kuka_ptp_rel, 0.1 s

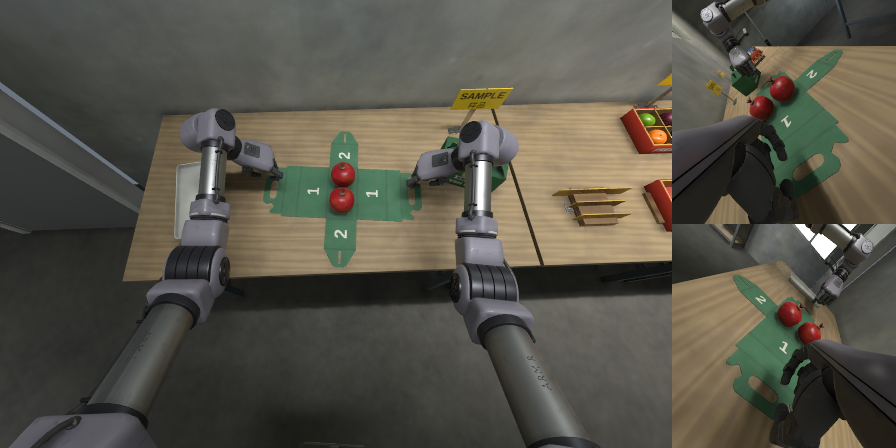R joints 42 6 61 39 -96 -88, 619 -231 54, 13 -5 -99, 2 100 -5, 13, tips 15 27 108, 23 66 110, 5 44 75, -11 40 67, -27 37 60. L joints 44 6 57 40 -94 -88, 625 231 50, 11 3 -99, -5 100 3, 13, tips 16 -27 108, 23 -66 110, 5 -43 74, -11 -40 66, -27 -37 60. Torso joints 457. Base. Head 3 69. Camera 216 3 744, 36 2 -93, 5 -100 0

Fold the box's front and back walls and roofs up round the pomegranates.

R: PTP_REL {A1 0.22, A2 -0.24, A3 -1.68, A4 -0.60, A5 0.89, A6 -0.84}
R: GRIP(12.3)
L: PTP_REL {A1 0.04, A2 0.03, A3 -0.95, A4 -0.43, A5 0.17, A6 -1.20}
L: GRIP(12.8)
